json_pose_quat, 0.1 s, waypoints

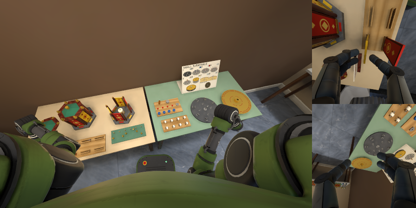R 314 -452 1160, 30 -30 -91, 70 71 0, 61, tips 0 -40 145, 12 38 147, -12 38 147. L 312 707 994, 10 1 -100, -98 -18 -10, 24, tips 0 21 146, 12 -20 146, -12 -20 147. Base. Head -3 60. Camera 99 -2 1823, 50 -3 -87, -5 -100 0
{"right": {"position": [0.314, -0.452, 1.160], "rotation": [0.201, 0.370, 0.903, -0.083], "gripper": 0.061, "thumb": [0.000, -0.040, 0.145], "index": [0.012, 0.038, 0.147], "middle": [-0.012, 0.038, 0.147]}, "left": {"position": [0.312, 0.707, 0.994], "rotation": [0.035, -0.766, 0.641, -0.035], "gripper": 0.024, "thumb": [0.000, 0.021, 0.146], "index": [0.012, -0.020, 0.146], "middle": [-0.012, -0.020, 0.147]}, "base": [0.000, 0.000, 0.000], "head": [-0.054, 1.049]}

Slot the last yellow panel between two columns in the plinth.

{"right": {"position": [0.315, -0.452, 1.160], "rotation": [0.202, 0.370, 0.903, -0.083], "index": [0.012, 0.039, 0.147], "middle": [-0.012, 0.039, 0.147]}, "left": {"position": [0.311, 0.706, 0.952], "rotation": [0.038, -0.765, 0.642, -0.038], "gripper": 0.013, "thumb": [0.000, 0.016, 0.146], "index": [0.012, -0.014, 0.146], "middle": [-0.012, -0.015, 0.147]}, "base": [0.000, -0.001, -0.001], "head": [-0.054, 1.045]}
